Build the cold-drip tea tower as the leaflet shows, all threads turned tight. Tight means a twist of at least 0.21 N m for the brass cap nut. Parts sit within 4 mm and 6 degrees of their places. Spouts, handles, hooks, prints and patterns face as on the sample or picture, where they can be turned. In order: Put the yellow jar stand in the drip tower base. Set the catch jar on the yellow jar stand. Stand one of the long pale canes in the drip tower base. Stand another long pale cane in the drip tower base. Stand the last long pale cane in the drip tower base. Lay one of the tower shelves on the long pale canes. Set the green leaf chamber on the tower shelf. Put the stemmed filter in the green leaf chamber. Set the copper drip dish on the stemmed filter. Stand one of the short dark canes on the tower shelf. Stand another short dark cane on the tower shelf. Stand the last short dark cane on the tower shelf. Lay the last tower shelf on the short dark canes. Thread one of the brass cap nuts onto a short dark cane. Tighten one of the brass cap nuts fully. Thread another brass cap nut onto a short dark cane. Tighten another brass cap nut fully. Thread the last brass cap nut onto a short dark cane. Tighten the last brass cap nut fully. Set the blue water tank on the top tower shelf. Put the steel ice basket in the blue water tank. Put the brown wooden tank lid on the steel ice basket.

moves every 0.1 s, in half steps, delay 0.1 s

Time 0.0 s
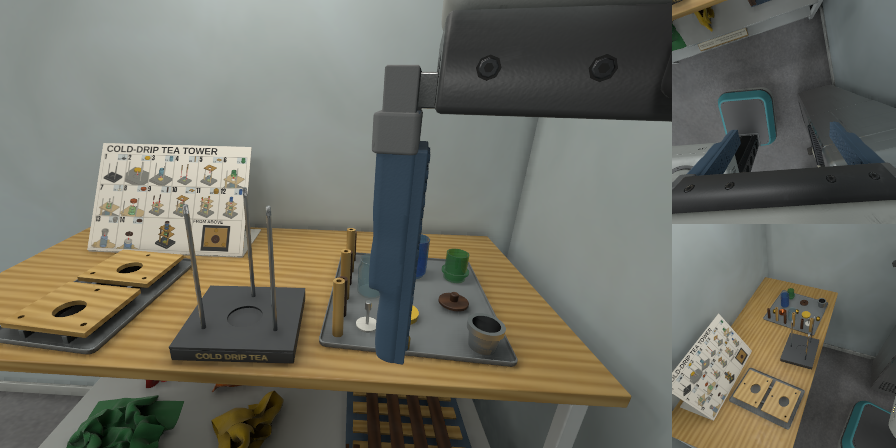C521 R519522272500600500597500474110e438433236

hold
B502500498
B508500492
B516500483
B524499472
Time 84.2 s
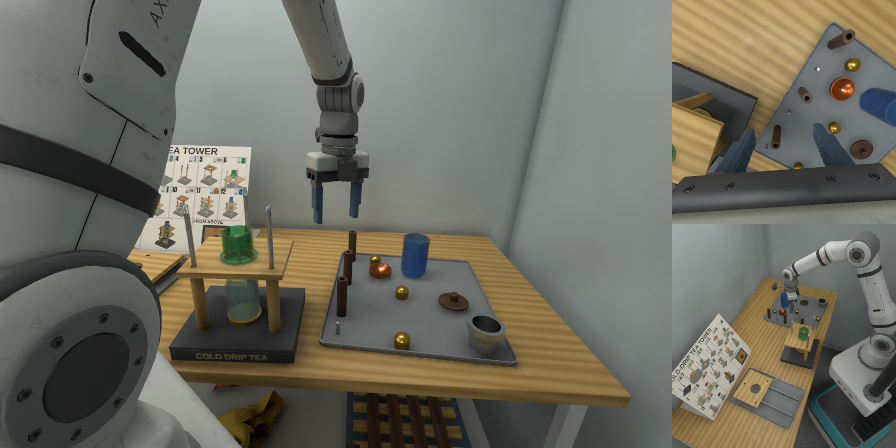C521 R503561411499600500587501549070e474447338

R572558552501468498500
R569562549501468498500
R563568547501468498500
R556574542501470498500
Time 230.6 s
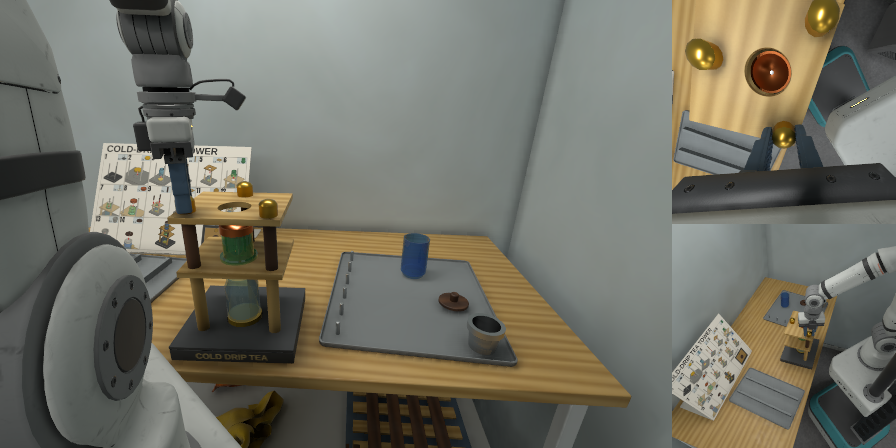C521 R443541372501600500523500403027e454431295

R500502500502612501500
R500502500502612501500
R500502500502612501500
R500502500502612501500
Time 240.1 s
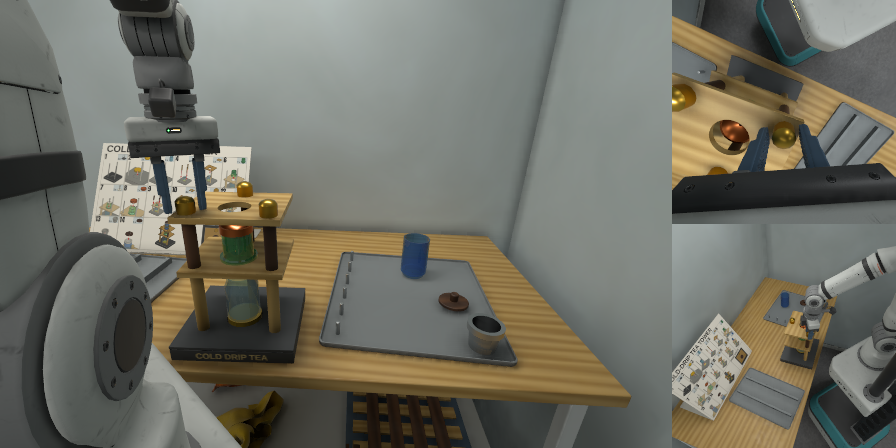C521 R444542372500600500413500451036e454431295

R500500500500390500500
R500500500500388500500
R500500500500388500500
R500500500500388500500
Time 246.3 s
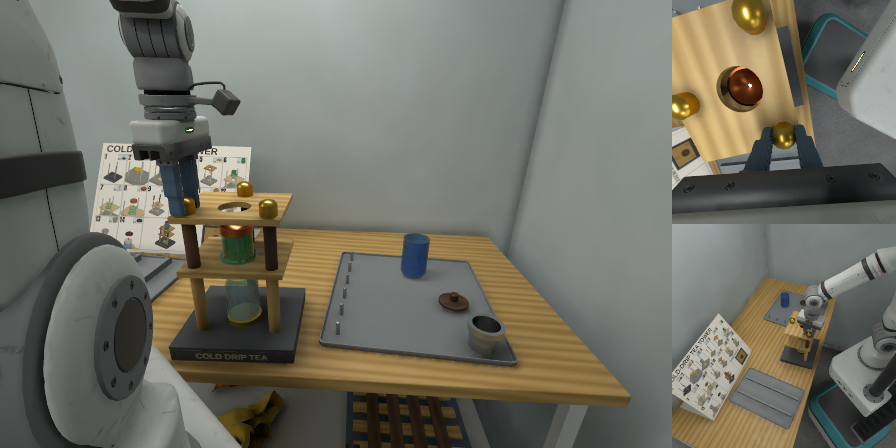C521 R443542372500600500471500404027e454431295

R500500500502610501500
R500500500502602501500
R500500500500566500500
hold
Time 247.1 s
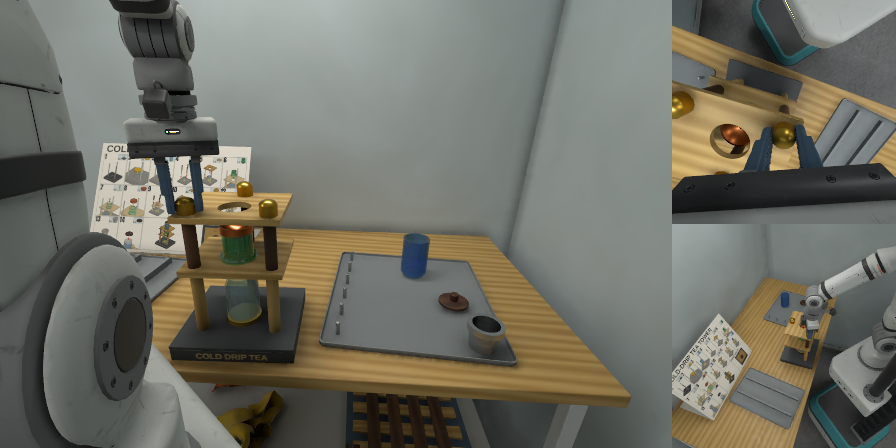C521 R444542372500600500407500464028e454431295

hold
hold
R500500500500492500500
R500500500500454500500
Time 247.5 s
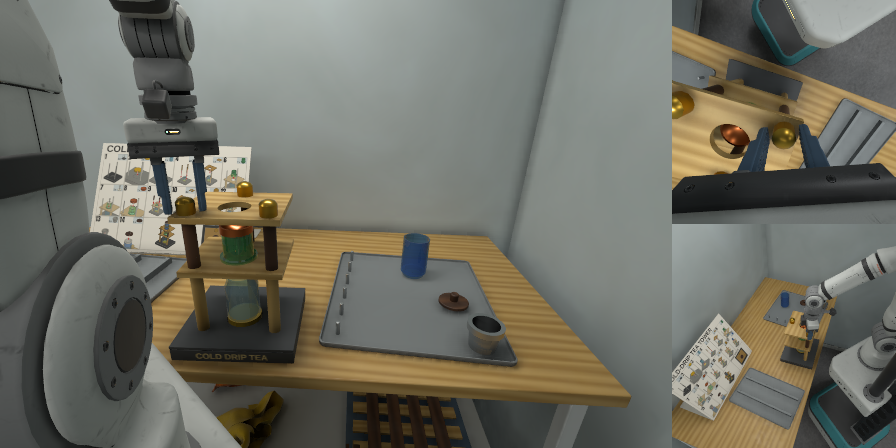C521 R444542372500600500407500464036e454431295

R500500500500414500500
R500498500500394500500
R500498500500390500500
R500500500500390500500
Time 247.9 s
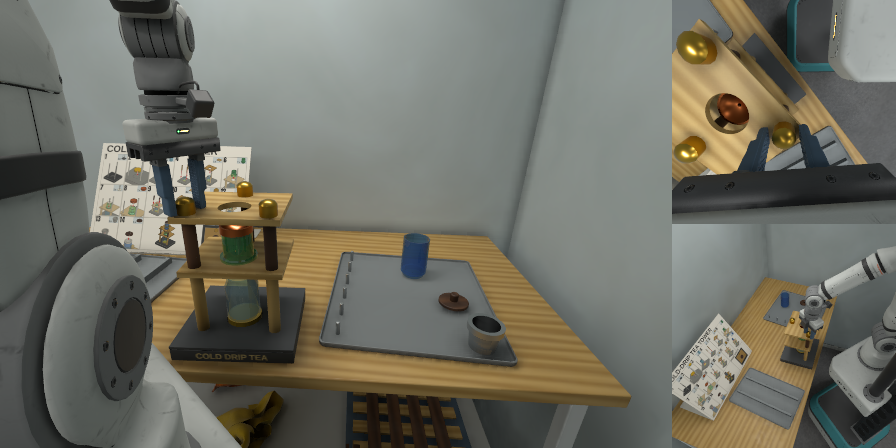C521 R443542372500600500446500416036e454431295

R500500500500392500500
R500500500500392500500
R500500500501390498500
R500500500501390498500
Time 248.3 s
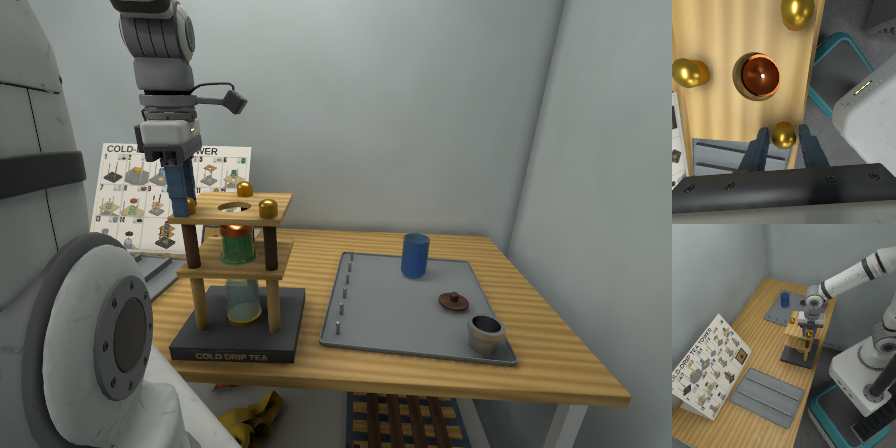C521 R444542372500600500525500403036e454431295

R500500500498390499500
R500500500498390499500
R500500500500392500500
R500498500500392500500
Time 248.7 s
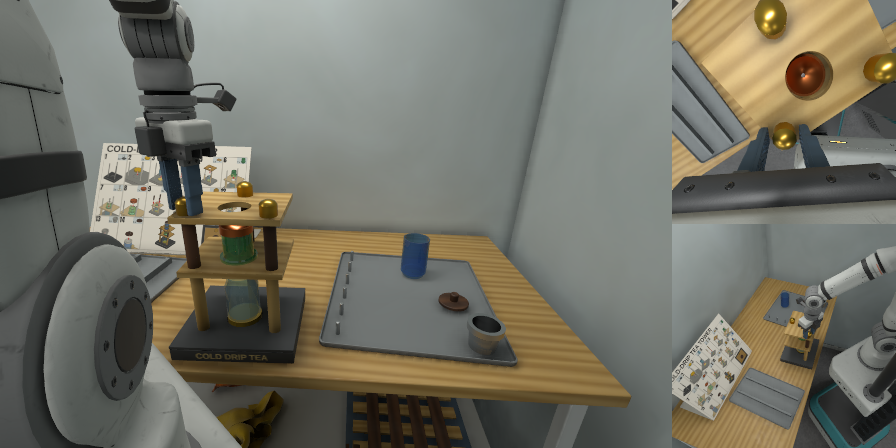C521 R443542372500600500592500461036e454431295

R500498500500390500500
R500500500500390500500
R500500500500390500500
R500500500501390498500
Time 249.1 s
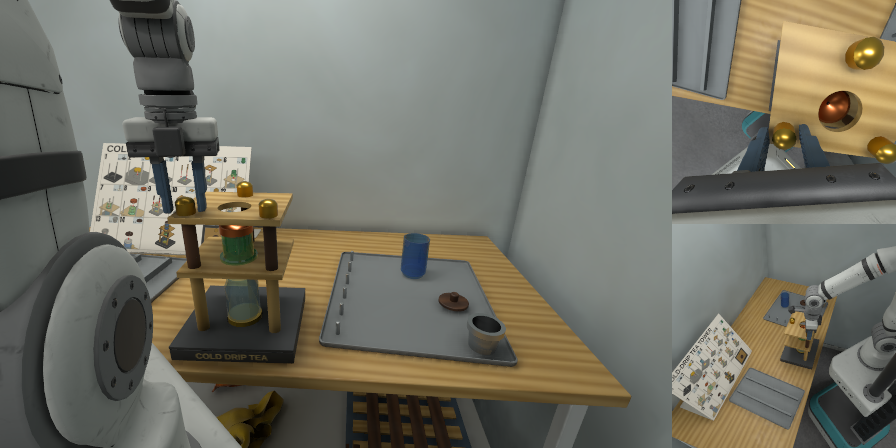C521 R443542372500600500595500532036e454431295

R500500500501398498500
R500500500500436500500
hold
hold
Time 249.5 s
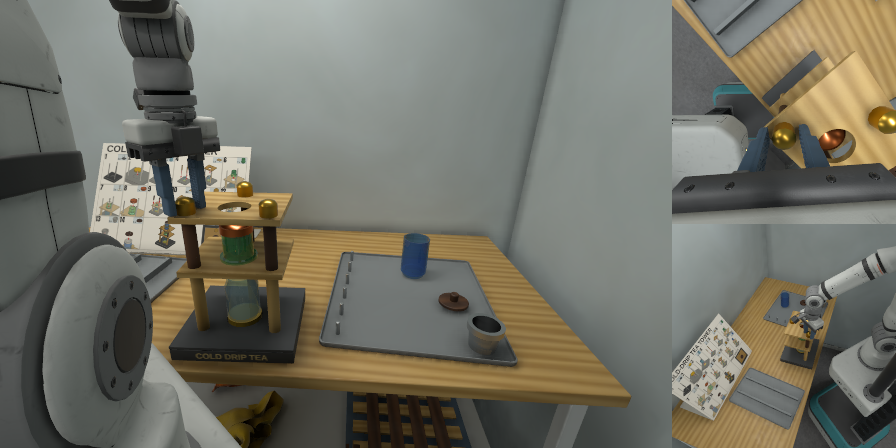C521 R443542372500600500561500579036e454431295

hold
R500500500500500500464
hold
hold
hold
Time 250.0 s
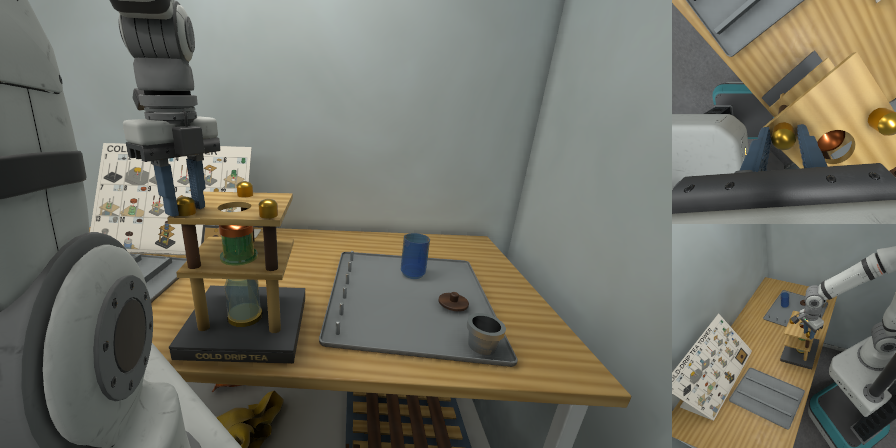C521 R443542372500600500561500579029e454431295

hold
hold
R502500501500524500500
R502500501500568500500
R502500501500600500500
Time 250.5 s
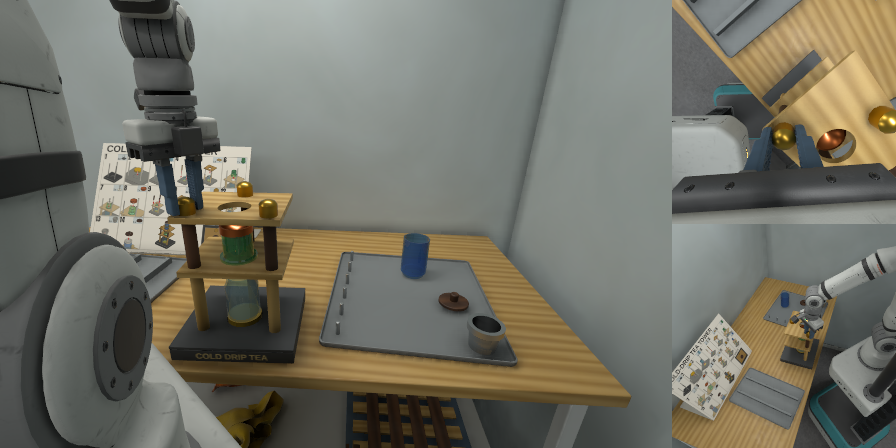C521 R443542372500600500566500575027e454431295

R500500500500610500500
R500500500500612500500
R500500500500612500500
R500500500500610500500
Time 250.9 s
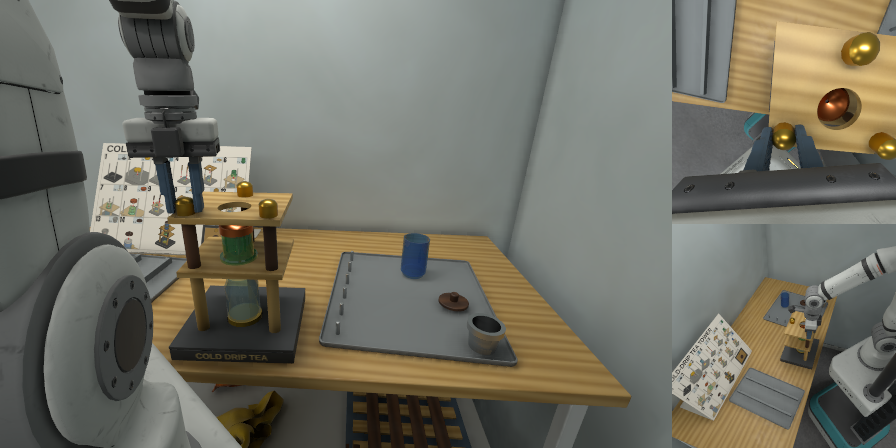C521 R444542372500600500600500506027e454431296

R500500500500610500500
R500500500500610500500
R498500499502610501500
R498500499502612501500
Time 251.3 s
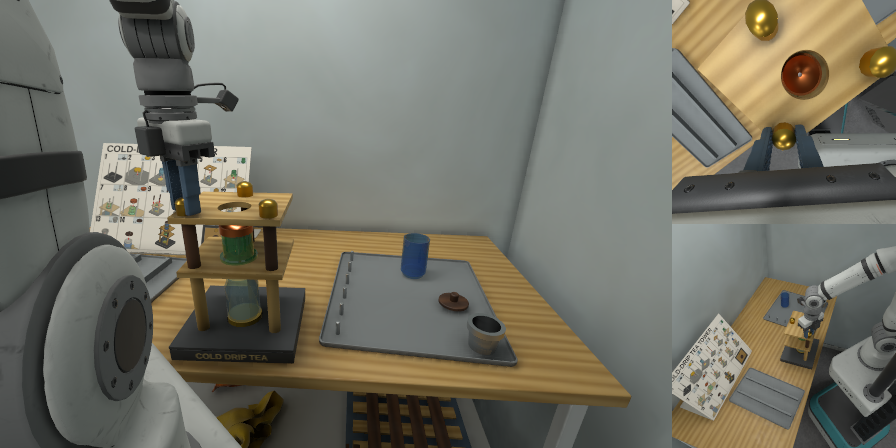C521 R444542372501600500565499424027e454431296

R498500499501612503500
R499500502499602502500
R499500502500584500500
R499500502500566500500
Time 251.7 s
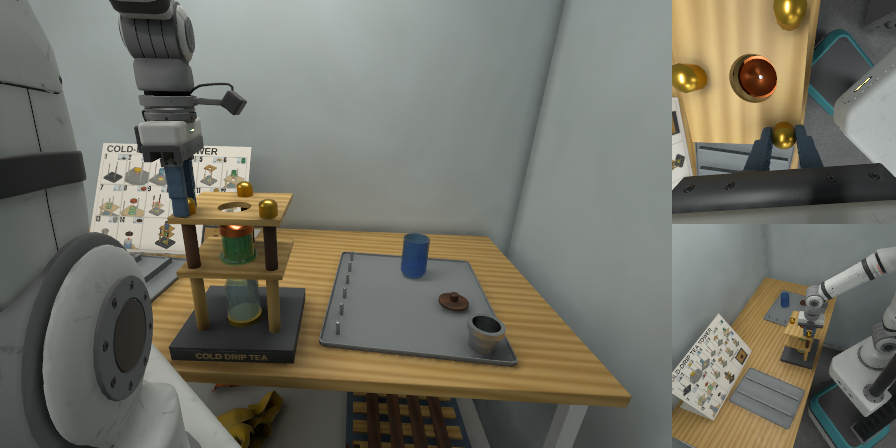C521 R444543372500600500501500400027e454431296

R499498502500550500500
R502498501502532501500
R502500501500516500500
hold
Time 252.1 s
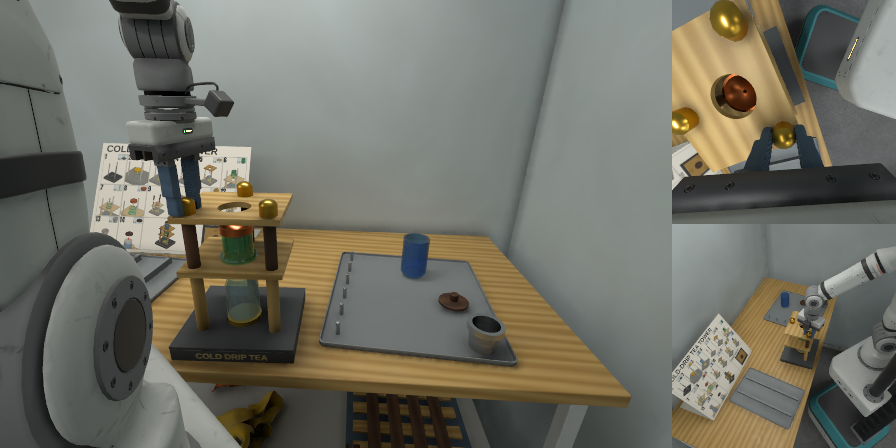C521 R443543372500600500465500406028e454431296

hold
R499500502500500500512
hold
hold
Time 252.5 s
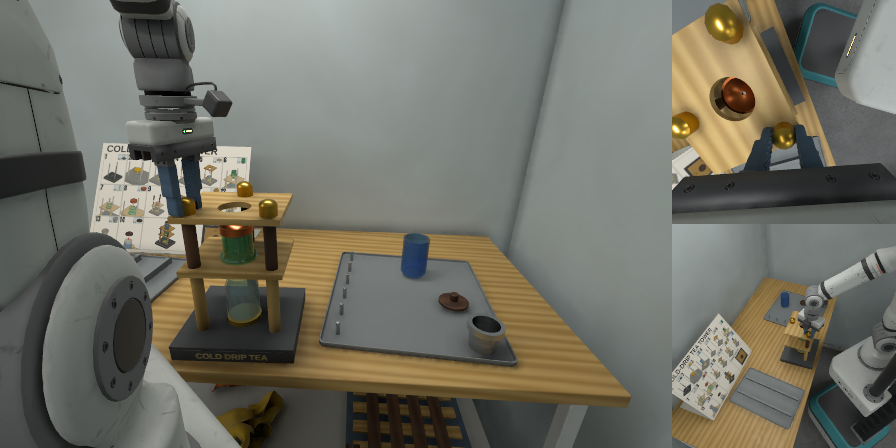C521 R444542372500600500462500407030e454431296

hold
R501496498
R501482498
R502466501
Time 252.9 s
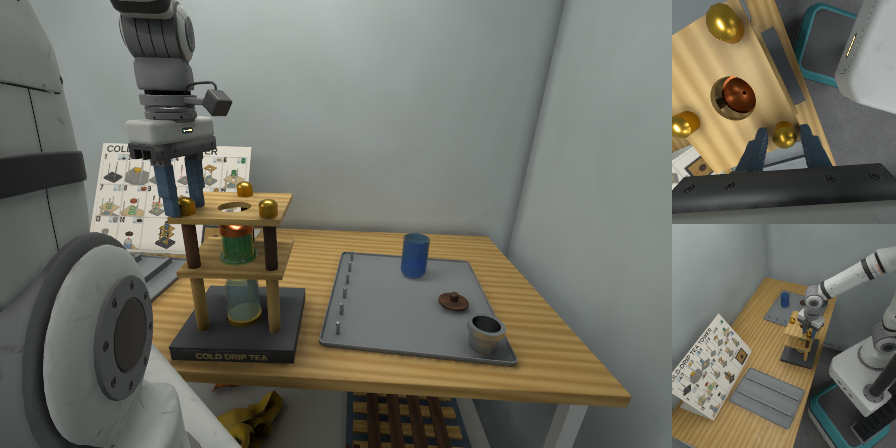C521 R443542372500600500462500407039e454431296

R511454504500498500500
R523454512
R549468528500496500500
R573484544500494500537
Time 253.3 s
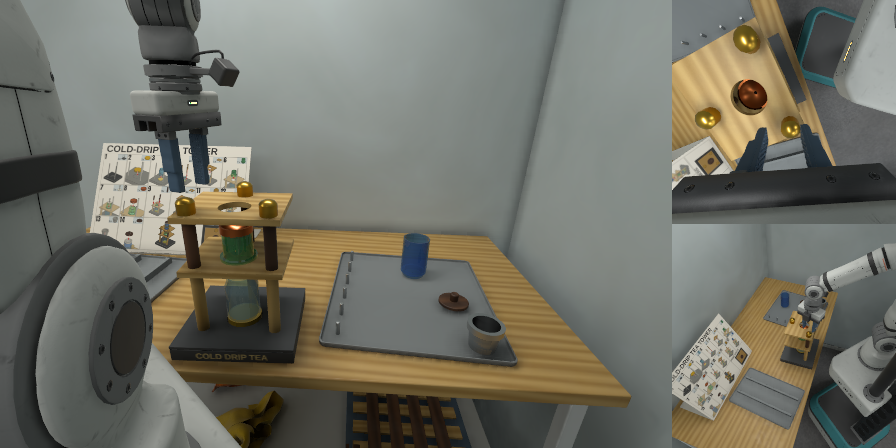C521 R447533374500600500463500407039e455431291

R589500553500490500500
R593512553501488498500
R593520553501486498500
R593524553501486498500
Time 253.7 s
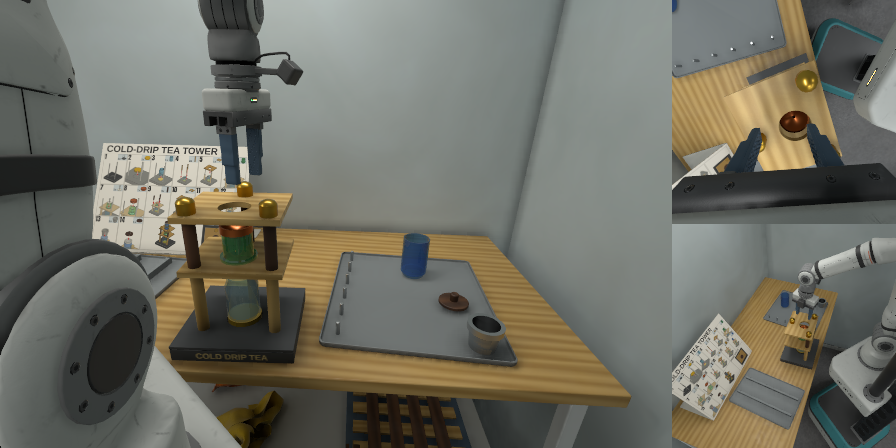C521 R466533385500600500471500404060e456432300

R592526554501486498500
R591530552500486500500
R591532552500488500500
R591534552501488498500
